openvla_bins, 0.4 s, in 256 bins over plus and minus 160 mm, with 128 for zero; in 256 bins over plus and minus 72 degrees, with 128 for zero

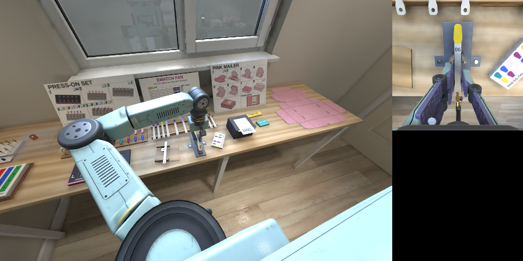R 9 45 672, 0 67 74, 96 -19 18, 14. Base. Camera 589, 0 -67 -74

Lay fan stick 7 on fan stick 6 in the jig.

101 100 116 128 128 128 31 128 128 128
